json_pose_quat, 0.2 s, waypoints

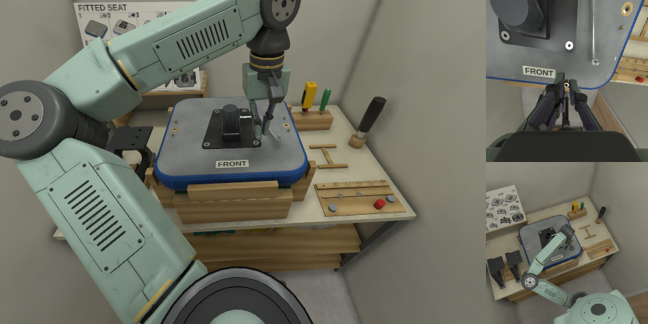R 623 -78 1030, 0 -1 -100, 12 -99 1, 7. Base. Head -4 47. Camera 236 -6 1328, 68 -5 -73, -7 -100 0
{"arm": {"position": [0.623, -0.078, 1.030], "rotation": [0.004, 0.998, 0.059, -0.001], "gripper": 0.007}, "base": [0.000, 0.000, 0.000], "head": [-0.069, 0.820]}

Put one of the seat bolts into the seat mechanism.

{"arm": {"position": [0.636, -0.023, 1.020], "rotation": [-0.001, 0.997, 0.077, 0.000], "gripper": 0.006}}
